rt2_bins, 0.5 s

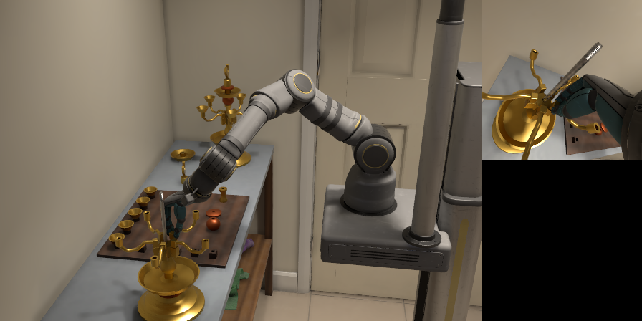R 506 311 192, 8 15 -99, 88 -48 0, 6, tips 12 30 105, 16 49 106, 3 48 105. Base. Camera 146 1336 857, 17 -89 -42, -98 -18 -2

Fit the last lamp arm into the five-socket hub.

0 128 128 127 128 128 128 255 127 126 129 128 129 128 128 129 129 128 128 128
